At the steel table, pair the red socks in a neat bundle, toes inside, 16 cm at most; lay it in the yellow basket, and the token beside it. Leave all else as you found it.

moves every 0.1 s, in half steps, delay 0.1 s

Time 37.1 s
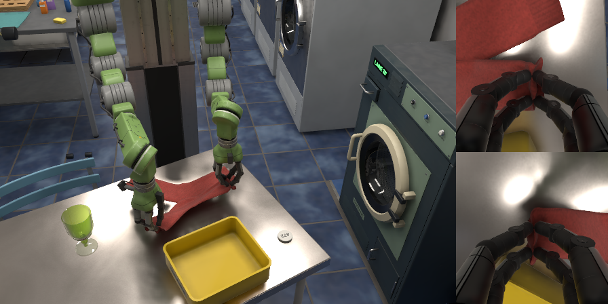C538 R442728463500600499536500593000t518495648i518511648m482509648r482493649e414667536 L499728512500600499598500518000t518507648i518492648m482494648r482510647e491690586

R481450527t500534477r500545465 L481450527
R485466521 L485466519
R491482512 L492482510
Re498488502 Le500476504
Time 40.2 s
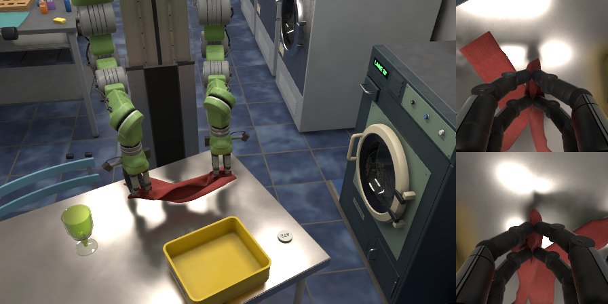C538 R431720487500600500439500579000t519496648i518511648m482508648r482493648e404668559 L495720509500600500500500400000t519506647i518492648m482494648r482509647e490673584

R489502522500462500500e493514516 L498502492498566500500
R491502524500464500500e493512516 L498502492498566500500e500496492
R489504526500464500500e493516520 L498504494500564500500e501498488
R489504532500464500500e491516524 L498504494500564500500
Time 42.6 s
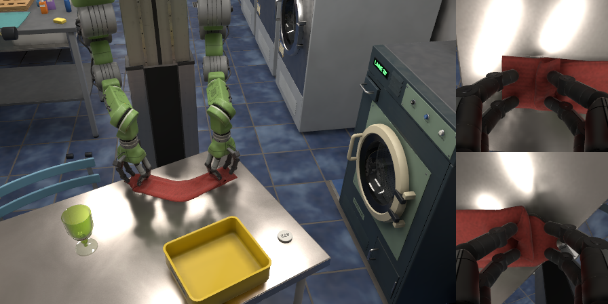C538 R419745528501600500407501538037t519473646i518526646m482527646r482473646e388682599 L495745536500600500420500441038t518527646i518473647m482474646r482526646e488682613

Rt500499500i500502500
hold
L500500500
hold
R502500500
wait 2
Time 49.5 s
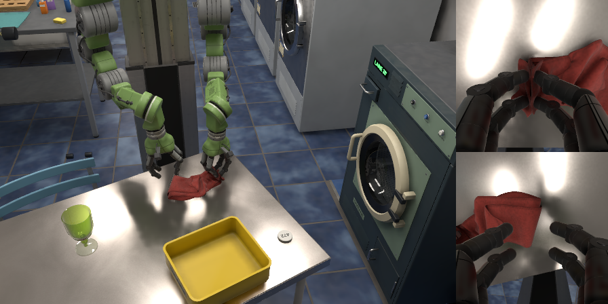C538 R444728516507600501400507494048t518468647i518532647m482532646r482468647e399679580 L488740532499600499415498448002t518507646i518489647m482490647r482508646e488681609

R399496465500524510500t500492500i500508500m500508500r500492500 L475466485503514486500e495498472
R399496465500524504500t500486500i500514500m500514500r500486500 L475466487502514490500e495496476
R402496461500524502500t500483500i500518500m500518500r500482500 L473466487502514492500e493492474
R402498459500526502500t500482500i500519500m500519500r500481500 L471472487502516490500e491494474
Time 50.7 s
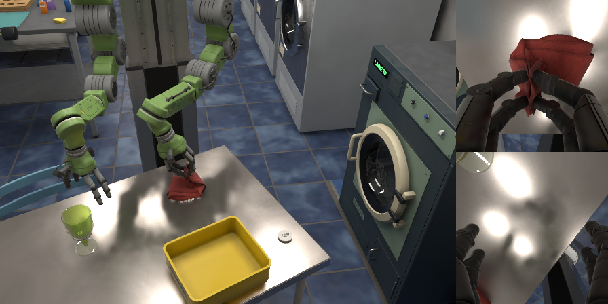C538 R388728493501600500416500555126t518428647i518572647m482572647r482428647e391679569 L462733521538593503408538494002t519506646i518488647m482489647r482507645e474676587

L476532501500500494500t499473483i500542471m500541471
L488518501498500498500t499482489i500532480m500531480r500473483
Lt499494497i500516493m500515493r500489495
L502496502500500500500t499510501i500496499m500495499r500508501
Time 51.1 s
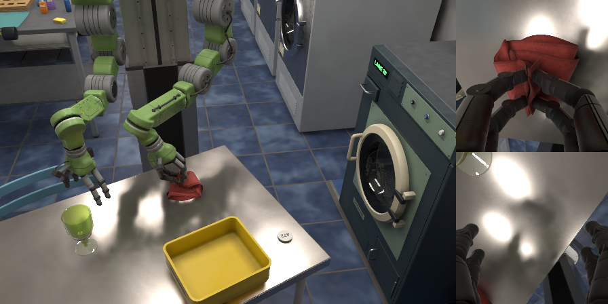C538 R388728493500600500416500555126t518428647i518572646m482572647r482428647e391679569 L457738521542590503410543494002t519507645i518488647m482489647r482507645e472678585

L502494502t499506501i500499499m500499499r500505501
R500498502 L502492502t499511501i500492500m500493500r500511502
L500490502t500504500i500496500m500496500r500506501
R504498498 L498482502t500507500i500492500m500492500r500508500
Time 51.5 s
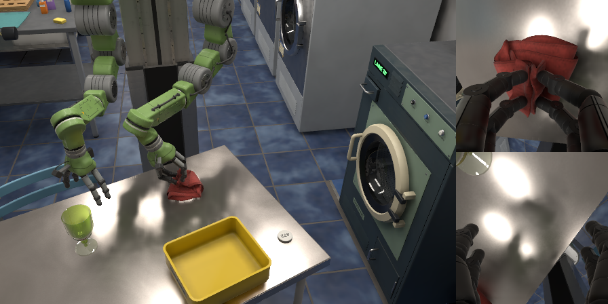C538 R388728493500600500416500555126t518428647i518572646m482572647r482428647e391679569 L457737521543590503410543494015t518516647i518485646m482485647r482515647e471677585

R510498494 L496474502500500502500t500501500i500497500m500497500r500502500
R527498489 L502466500499502512500t500506500i500493500m500493500r500506500
R541496486 L514458495499504524500t500510500i500489500m500489500r500510500
R540496496 L542466492500508542500t500515500i500484500m500485500r500516500
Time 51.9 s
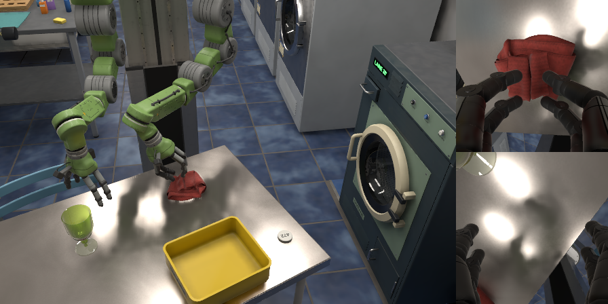C538 R392728491500600500416500555126t518428647i518572646m482572647r482428647e392678567 L457731520537593502407537495027t518522647i518479646m482479646r482521647e474674586

R534496510 L570480491499512556500t500515500i500484500m500484500r500516500
R529496525 L590488496500514546500
R526496537 L598492507501516528500e539514528
R522498549 L593496528499516512500t500502500e528516537
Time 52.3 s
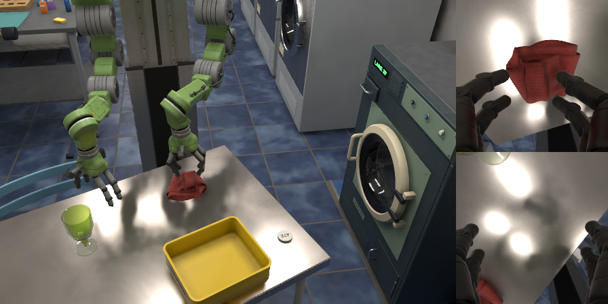C538 R399727494500600500416500554126t518428647i518572646m482572647r482428647e393679571 L472727519503600500400503504059t518538647i518462646m482462647r482537647e486677594

R519500555 L586500554500514502500e519516555
R517500559 L577500572500512498500e511512567
R517500561 L568502579500510498500e505504570
R513500555 L559502577502508498500
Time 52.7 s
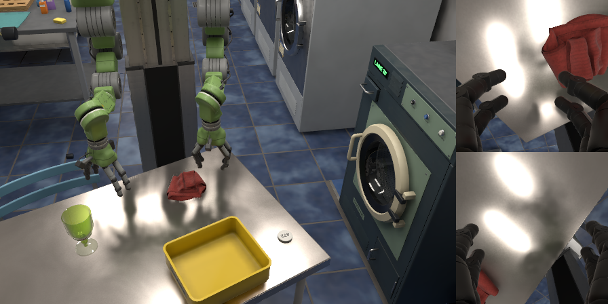C538 R403727506500600500416500555126t518428647i518572646m482572647r482428647e393681582 L490727531499600499401499515061t518539647i518461646m482461646r482539647e488680609

R512502547 L547502566502506498500
R507502532 L532504548
R503502518 L517502529502502496500
R502500508 L507502512
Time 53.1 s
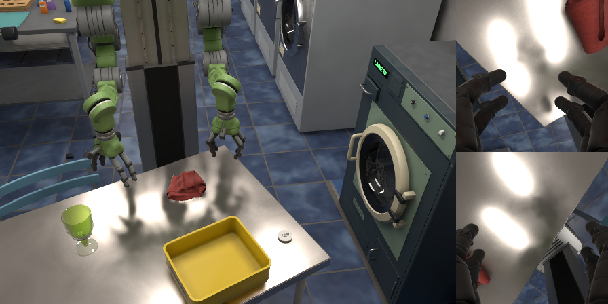C538 R405727515500600500416500555126t518428647i518572646m482572647r482428647e392681589 L499727543499600499402500518061t518539647i518461646m482461646r482539647e487679619

hold
L500500502
hold
B500501500
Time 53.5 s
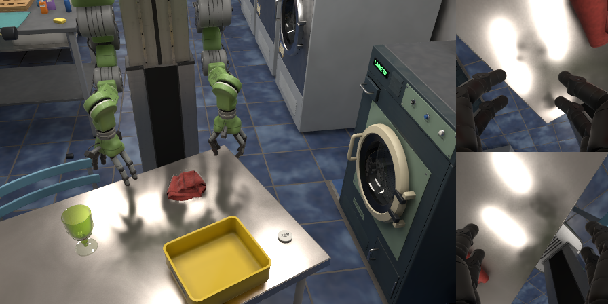C538 R406727515500600500416500554126t518428647i518572646m482572647r482428647e392681589 L500727544501600500402501519061t518539647i518461646m482461646r482539647e487679619

B499507500
Le502512494 B497517500
B495529500
B494540500
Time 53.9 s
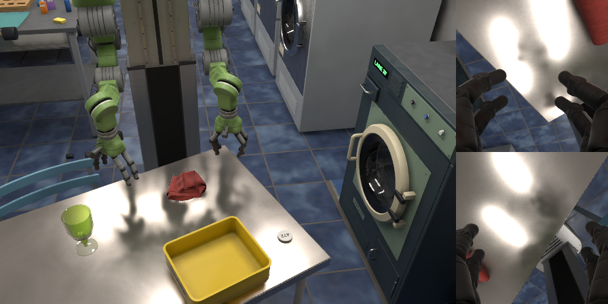C538 R409728517501600501416500555126t518428647i518572646m482572647r482428647e399681592 L503727546501600500402501519061t518539647i518461646m482461646r482539647e494679621

B493548500
B492554501
B491558501
B491559500
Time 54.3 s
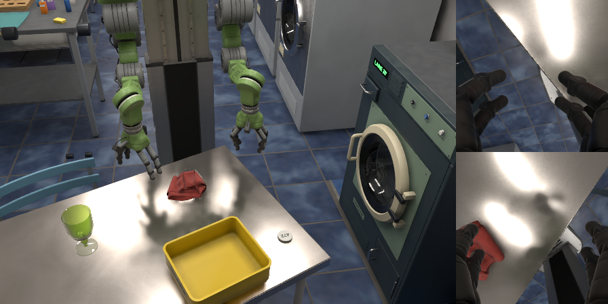C538 R431727525500600500416500554126t518428647i518572646m482572647r482428647e421681600 L526727554501600500402501518061t518539647i518461646m482461646r482539647e516679630

B491558500
B491555500
B492548500
B494540500
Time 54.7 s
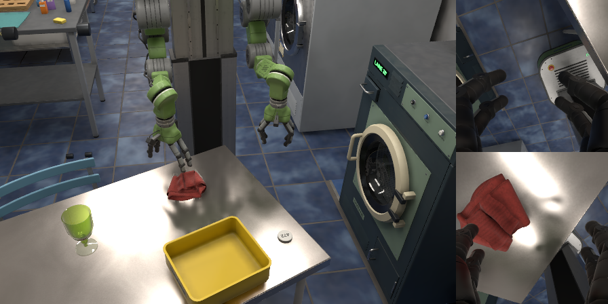C538 R455727534500600500416500554126t518428647i518572646m482572647r482428647e443681609 L550727563500600500402500519061t518539647i518461646m482461646r482539647e538679639

L494498500500500500500 B495531500
B497520500
hold
B503504495
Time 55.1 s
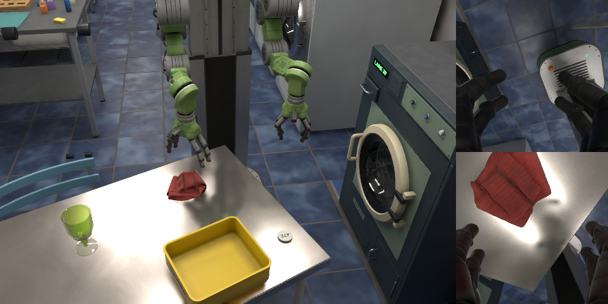C538 R467727539500600500416500554126t518428647i518572646m482572647r482428647e452681612 L561727568500600500402500519061t518539647i518461646m482461646r482539647e547679642

B507508486
B513516475
B518522465
B523529456
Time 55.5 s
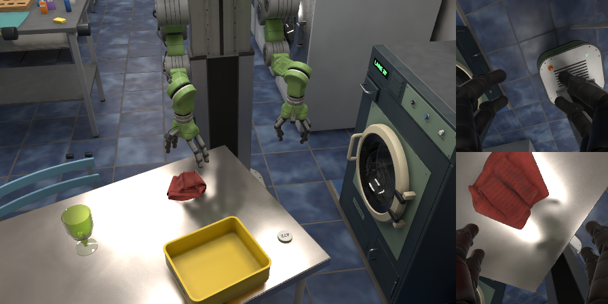C538 R464727538501600500419501559126t518428647i518572646m482572647r482428647e457681612 L560727561501600500403501524061t518539647i518461646m482461646r482539647e554679635

B527534448
B531538441
R498502498 B535541434
B538544429
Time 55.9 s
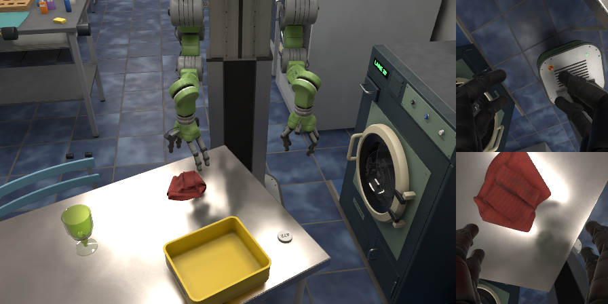C538 R466727535500600500430500571126t518428647i518572646m482572647r482428647e471681609 L564727542500600500408500540061t518539647i518461646m482461646r482539647e570679614

B540546425
B541547423
B542548422
B542548421
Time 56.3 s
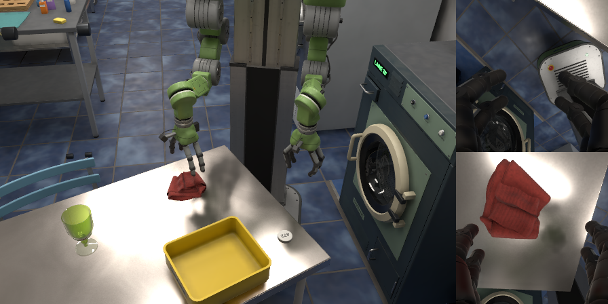C538 R464727530500600500449500586126t518428647i518572646m482572647r482428647e487681601 L562727515500600500420500560061t518539647i518461646m482461646r482539647e584679583

B541547423
B539546426
B537543431
B534540436
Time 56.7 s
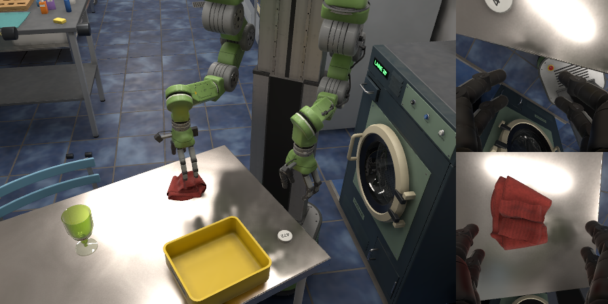C538 R462727526500600500470500595126t518428647i518572646m482572647r482428647e500681591 L554727489500600500436500577061t518539647i518461646m482461646r482539647e591679551

B530536442
B526531450
B521526458
B516520468
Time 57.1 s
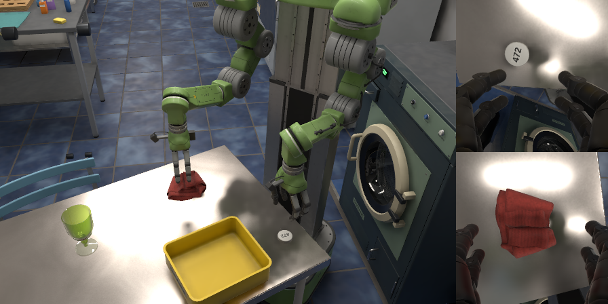C538 R460727524500600500486500599126t518428647i518572646m482572647r482428647e508681582 L544728471500600500450500587061t518539647i518461646m482461646r482539647e591679528

B511514478
B506508488
L500498504
hold
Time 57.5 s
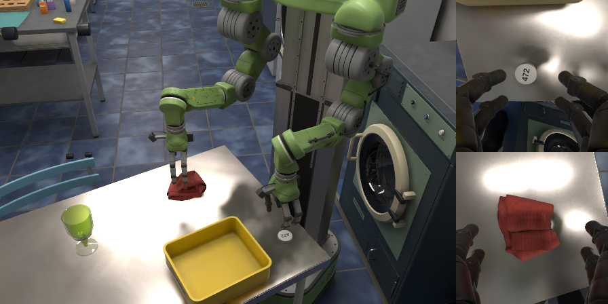C538 R459727523500600500492500600126t518428647i518572646m482572647r482428647e510681579 L540727466500600500455500589061t518539647i518461646m482461646r482539647e591679522

hold
hold
hold
hold
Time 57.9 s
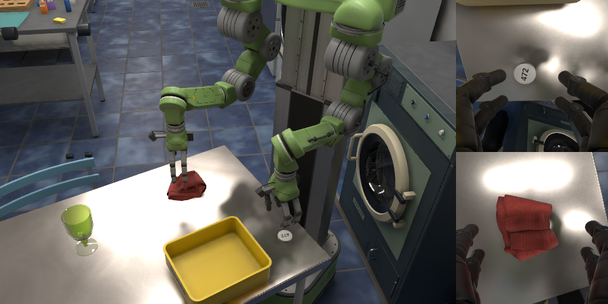C538 R459727524500600500492500600126t518428647i518572646m482572647r482428647e509681579 L540727466500600500455500589061t518539647i518461646m482461646r482539647e591679522

hold
hold
hold
R516512501500496500500t500499500i500501501m500501500r500499500 L516514499
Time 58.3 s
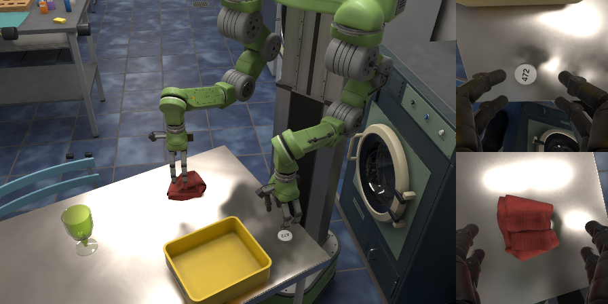C538 R459727523500600500492500600126t518428647i518572646m482572647r482428647e510681579 L540727466500600500455500589061t518539647i518461646m482461646r482539647e591679522

R528528497500494500500 L530534497
R526546497500494500500 L528552497
R518558499 L520564499
R508556500 L510558500
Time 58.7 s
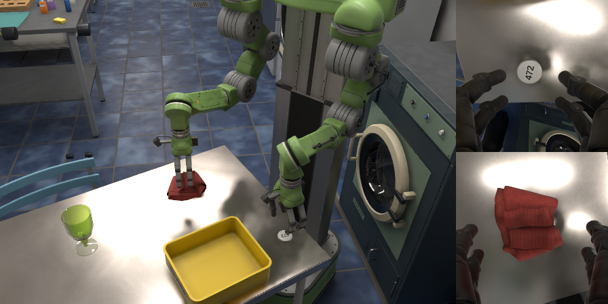C538 R464735523500600501488499599126t518427647i518573647m482573647r482427647e512686582 L545736465500600500455500589061t518539647i518461646m482461646r482539647e593684525

R504544500498500500500e506506508 L504544500
R502524500 L500522500
L500506502
R500500502
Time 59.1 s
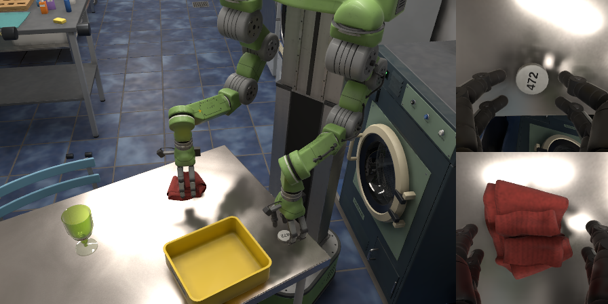C538 R464743523500600500488500599126t518427647i518573647m482573647r482427647e512687582 L545744465500600500455500589061t518539647i518461646m482461646r482539647e593686525

hold
hold
hold
R502510500e502494502 L502506502e502492502
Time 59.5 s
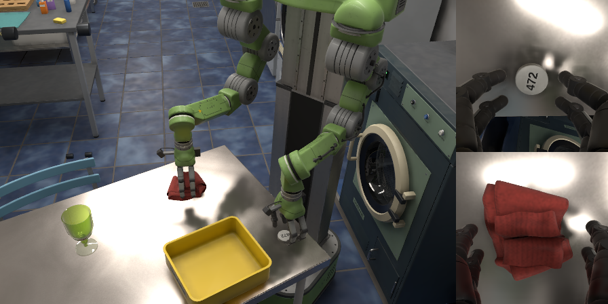C538 R464743523500600500488500599126t518427647i518573647m482573647r482427647e512687582 L545744465500600500455500589061t518539647i518461646m482461646r482539647e593686525

R502522500 L502514504
R500526502 L502520504
R500522502 L502520502
R500510500 L500510500
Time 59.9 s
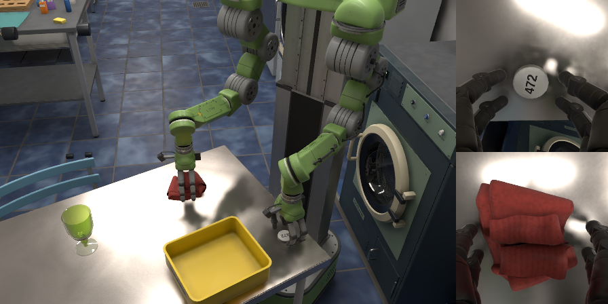C538 R464748523500600500488500599126t518427647i518573647m482573647r482427647e513687583 L545748466500600500455500589061t518539647i518461646m482461646r482539647e594686526

L500502500
hold
R502500502t500502500i500498500m500497500r500502500 Lt500497500i500503500m500503500r500497500
Rt500508500i500492500m500492500r500508500 Lt500492500i500508500m500508500r500492500
Rt500511500i500489500m500489500r500511500 Lt500488500i500512500m500512500r500488500
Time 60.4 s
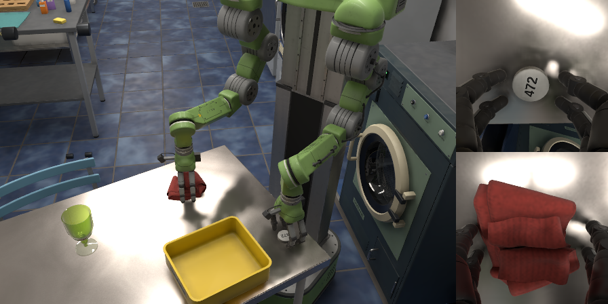C538 R464749523500600500488500599126t518428647i518572647m482571647r482428647e513687583 L545748466500600500455500589059t518537647i518462646m482462647r482538647e594686526

Rt500510499i500490499m500489499r500510499 Lt500488500i500512500m500512500r500488500
Rt500508499i500491499m500489499r500510499 Lt500498500i500503500m500503500r500497500
Rt500506499i500490499m500489499r500510499 Lt500494498i500509498m500509498r500491498
Rt500506500i500489500m500488500r500512500 Lt500490497i500514496m500514496r500486496
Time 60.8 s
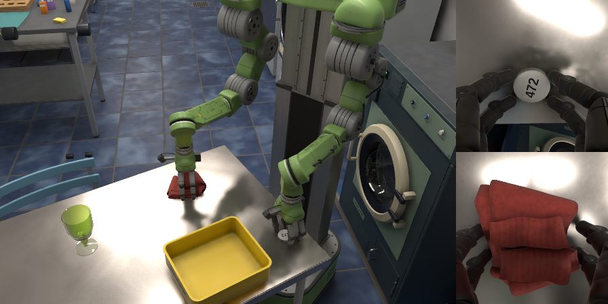C538 R464749523500600500488500599101t518441646i518558647m482557646r482442647e513687583 L545748466500600500455500589038t518527647i518473646m482473647r482527647e594686526

Rt500506500i500488500m500487500r500512500 Lt500487496i500517495m500517495r500483495
Rt500507500i500488500m500487500r500513500
Rt500508500i500488500m500487500r500512500 Lt500492498r500487496
Rt500509500i500488500m500494500r500512500
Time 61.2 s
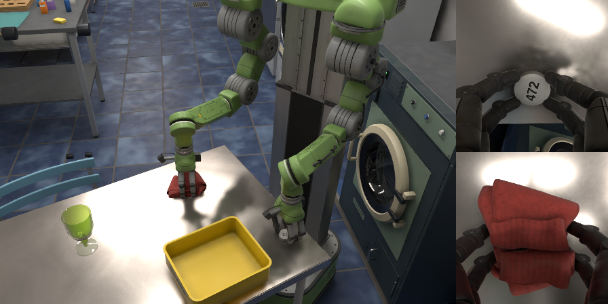C538 R464749523500600500488500599080t518449646i518545647m482543646r482456646e513687583 L545748466500600500455500589027t519522645i518478645m482479645r482522645e594686526

Rt500509500i500495500m500495500r500505500
Rt500509500i500495500m500496500r500505500
Rt500509500i500496500
Rt500502500i500494500m500495500r500505500
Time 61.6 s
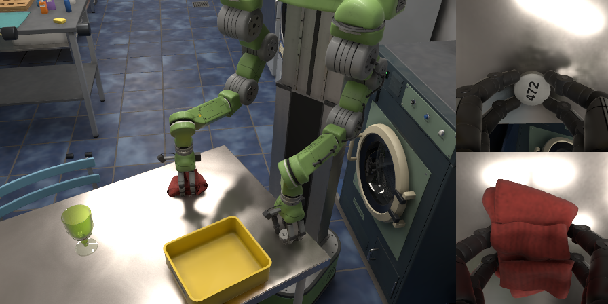C538 R464749523500600500488500599062t518459646i518538647m482537646r482463647e513687583 L545748466500600500455500589027t519521645i518478645m482479645r482522645e594686526

Rt500506499i500487498m500488498r500513498
Rt500511498i500480496m500481496r500520496
Rt500513498i500482496m500482496r500519496
Rm500488498
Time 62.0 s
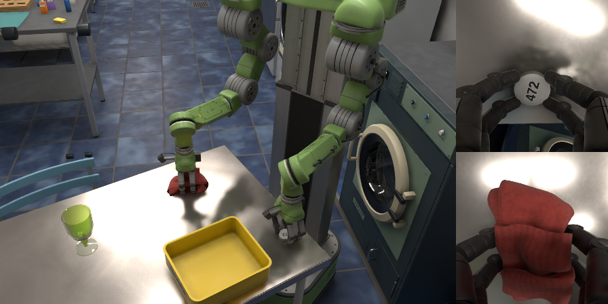C538 R464749523500600500488500599037t518469645i518522644m482523644r482478644e513687583 L545748466500600500455500589027t519521645i518478645m482479645r482522645e594686526

Rt500503501i500498501m500497501r500503501
R500494500t500497502i500506503m500506503r500494503
R500478500m500505503r500495503 L500490500
R502458500t500499501i500503502 L500478500
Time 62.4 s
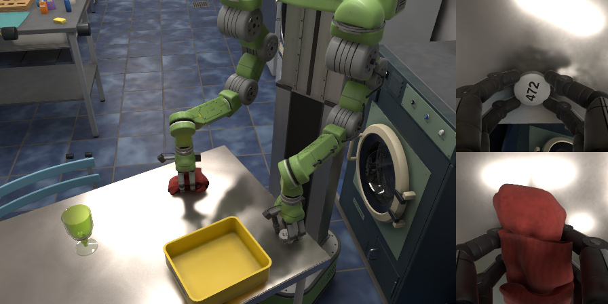C538 R464748523500600500488500599031t518472646i518520645m482520645r482480646e513687583 L545748466500600500455500589027t519521645i518478645m482479645r482522645e594685526

R502440498 L502470502
R502430490r500501500 L502466502
R507430474500498500500m500499500 L500462500
R512432457500494500500 L500462500
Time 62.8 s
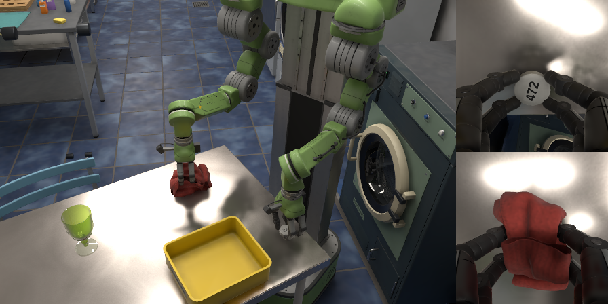C538 R465734521500600499488501599033t518472647i518522647m482523646r482478647e511682581 L545741466500600500455500589027t519521645i518478645m482479645r482522645e594683526

R517442435502492500500r500501500 L500468500
R520452417502490500500i500499500m500499500 L500474500
R522464407500488498500 L500478500
R524472405498486498500 L502480502
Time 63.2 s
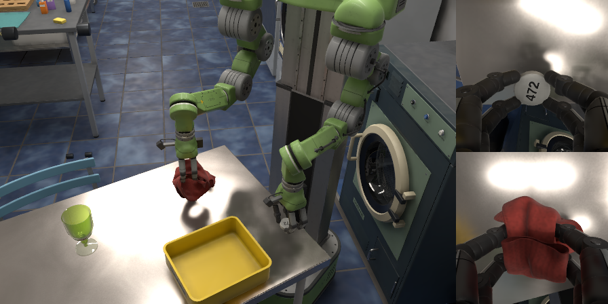C538 R469723505500600501481499598033t518472647i518521647m482522646r482479647e504677568 L545735466500600499455501589027t519521645i518478645m482479645r482522645e593681525

R524482403498486500500t500501500r500501500 L502482502
R524492403498488500500 L500484500
R524496403498488500500 L500486500
R525500401498488500500m500499500 L502486502
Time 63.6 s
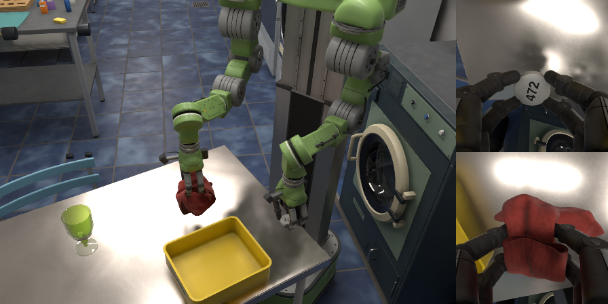C538 R474720484500600501472499596032t518473647i518521647m482521646r482480647e500674551 L545731465500600500455500589027t519521645i518478645m482479645r482522645e593679525

R525500401498486500500i500499500r500501500 L502488502
R525500401496486500500 L500488502
R525502401496488500500 L500490502
R523504401496488500500t500501500 L502492502
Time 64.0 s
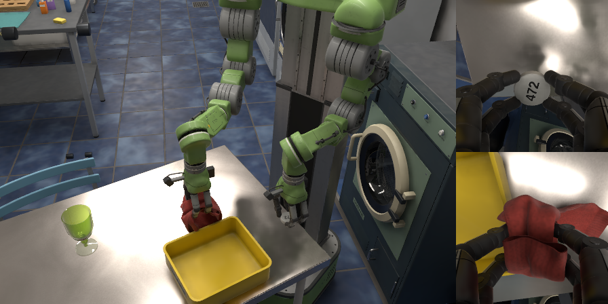C538 R480720461500600501462499592031t518473647i518520647m482521646r482480647e499669532 L545729465500600500455500589027t519521645i518478645m482479645r482522645e593678525

R522504403496488500500 L502492502
R522504405496488500500m500499500 L500492502
R520504415496490500500i500499500r500501500
R515504433496492500500
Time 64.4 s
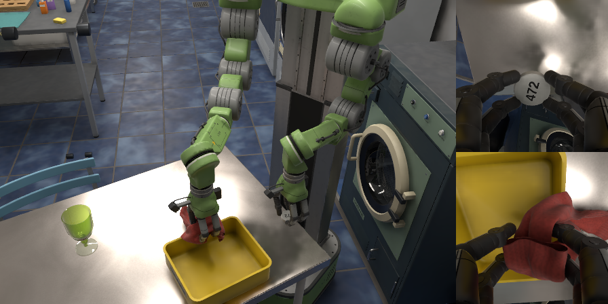C538 R485721440500600501454499589030t518474647i518520647m482520646r482480647e499660513 L545727465500600500455500589027t519521645i518478645m482479645r482522645e593677525

R510504456496494500500
R503502476
R500502492
Rm500499500 Lt499492497i501512497m501512497r501487496
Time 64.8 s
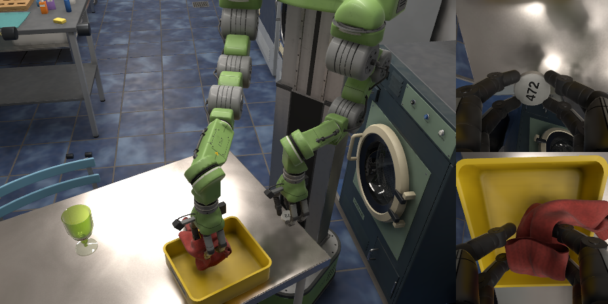C538 R487721431500600501451500587029t518474647i518520647m482520646r482481647e499655507 L545727465500600500455500589027t519521645i518478645m482479645r482522645e593677525

Li501512497m501511497r501487496
Rt500501500 Li501512496m501511497r501487496
Li501513496m501512496r501488496
Ri500499500r500501500 Li501513496m501512496r501488496
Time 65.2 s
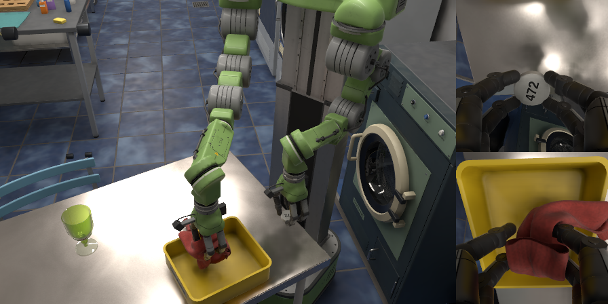C538 R487722431500600500451500587029t518475646i518520647m482519646r482481647e499655507 L545727465500600500455500589027t519521645i518478645m482478645r482521645e593678525

R498498504 L500498504i501513496m501512496r501488496
L498498506i501513496m501512496r501488496
R498496504 Li501513496m501512496r501488496
Rm500499500 L500498502i501513496m501512496r501488496
R500498504 Li501513496m501512496r501488496
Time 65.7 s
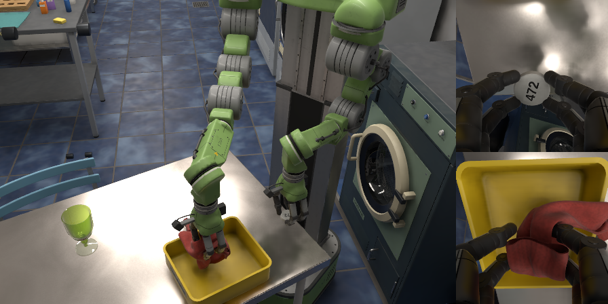C538 R487721431500600500451500587028t518475646i518519647m482519646r482482647e499655507 L545727466500600500455500589027t519521645i518478645m482479645r482521645e593677525

Li501513496m501512496r501488496
Ri500499500r500501500 Li501513496m501512496r501488496
Li501513496m501512496r501488496
Rt500501500 Li501513496m501512496r501488496
R500494504 Li501513496m501512496r501488496
R498476506498504502500 Li501513496m501512496r501488496
R497454512496510504500m500499500 Li501513496m501512496r501488496
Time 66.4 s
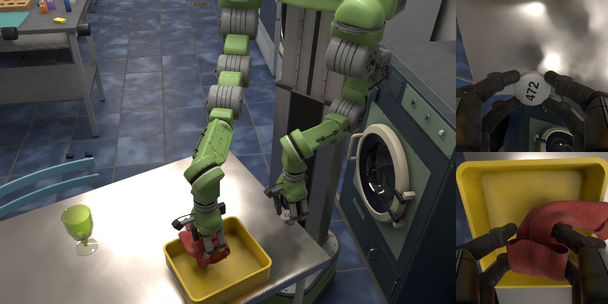C538 R487721431500600500451500587026t518476646i518518647m482518646r482482647e499655508 L545727466500600500455500589027t519521645i518478645m482479645r482521645e593677525

R495430520492520504500r500501500 Li501513496m501512496r501488496
R491414526490530502500i500499500 Li501513496m501512497r501488497
R486406533488538501500 Li502513496m502512497r502488497
R484406539486546499500 Li502513496m502512496r502488496
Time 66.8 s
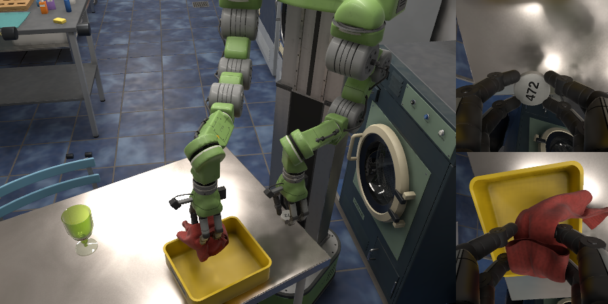C538 R485705435497600493467506594026t518476646i518518647m482518646r482483647e500656516 L545727466500600500455500589027t519521645i518478645m482479645r482522645e593677525

R482412545484554497500i500506500m500506500r500494500 Li502513496m502512496r502488496
R480416551484560497500t500495500i500512500m500512500r500488500 Li502513496m502512496r502488496
R477424555484562495500t500490500i500516500m500515500r500484500 Li502512496m502512496r502488496
R475432557484562493500 Li502512496m502512496r502488496
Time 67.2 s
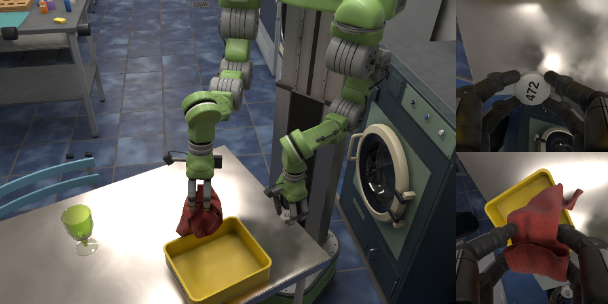C538 R481686444493598481508519598035t518473647i518525647m482525647r482476647e499657526 L545727466500600500455500589027t519521645i518478645m482479646r482522646e593677525

R473440559486560491500e496488546 Li502512496m502512496r502488496
R471446559486558489500m500503500e494482548 Li502513496m502512496r502488496e498514498
R473452561487556487500e494488546 Li502513496m502512496r502488496
R471460561489556487500e492498540 Li502513496m502512496r502488496
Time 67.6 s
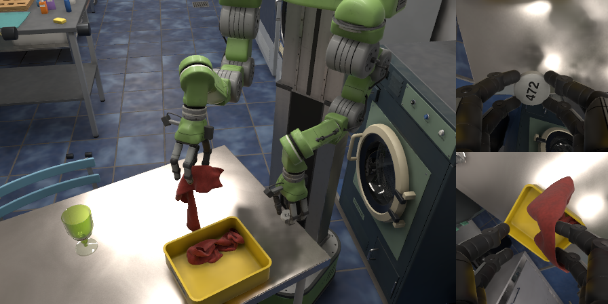C538 R475673457490596473551528582052t518466647i518534647m482533647r482466647e498656537 L545727466500600500455500589027t519521645i518478645m482479646r482522646e593679525

R469462561489556487500e492502534 Li502513496m502512496r502488496e498498498
R471470561489554485500 Li502513496m502512496r502488496
R478480549491542488500 Li502512496m502512496r502488496
R482490533494528492500 Li502512496m502512496r502488496
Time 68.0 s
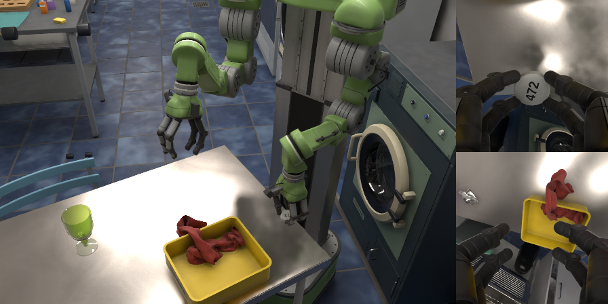C538 R468665469488594468581528552052t518466647i518534647m482534647r482466647e497657544 L545727466500600500455500589027t519521645i518478645m482479646r482522646e593679525

R491496516498514496500 Li502512496m502512496r502488496
Li502513496m502512496r502488496
Li502513496m502512496r502488496
Li502513496m502512496r502488496
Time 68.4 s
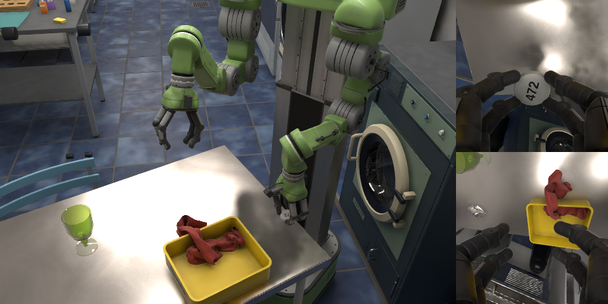C538 R467665472488594468586526544052t518466647i518534647m482534647r482466647e496657545 L545727466500600500455500589027t519521645i518478645m482479646r482522646e593679525

Li502512496m502512496r502488496
Li502512496m502512496r502488496
Li502512496m502512496r502488496
Li502513496m502512496r502488496
